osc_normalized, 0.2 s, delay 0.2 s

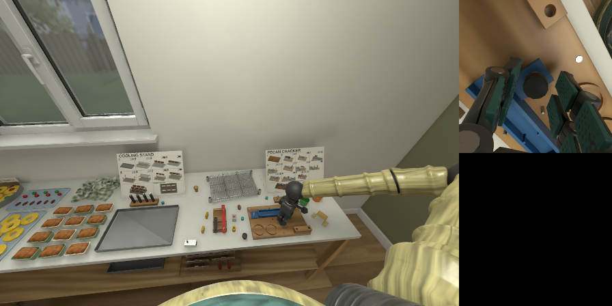R 489 -457 72, 0 0 -100, -44 90 0, 41. Base. Camera 133 -27 866, 77 -24 -60, -30 -95 0

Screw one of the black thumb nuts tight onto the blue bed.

[-0.002, 0.001, 0.001, 0.000, 0.000, 0.000, 0.26, 0.000, 0.000, 0.000]
